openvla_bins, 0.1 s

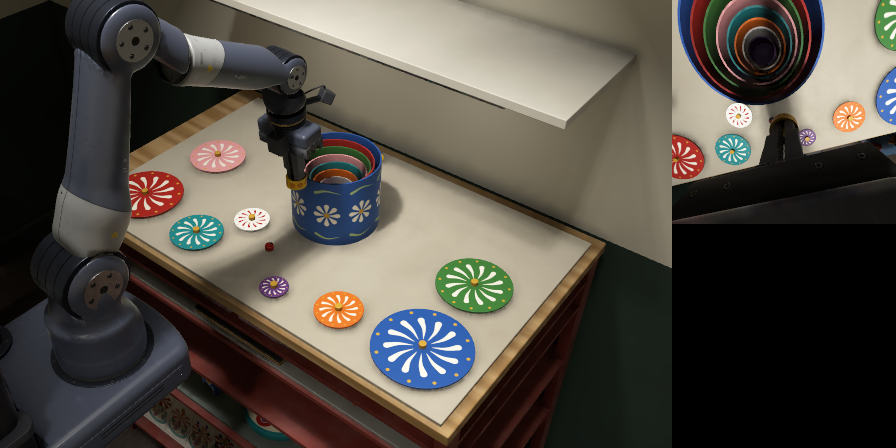R -74 -90 1439, 8 73 68, 79 36 -49, 6. Base. Camera 1038, 0 -77 -64

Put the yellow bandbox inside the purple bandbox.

139 120 139 129 130 130 20 128 128 128
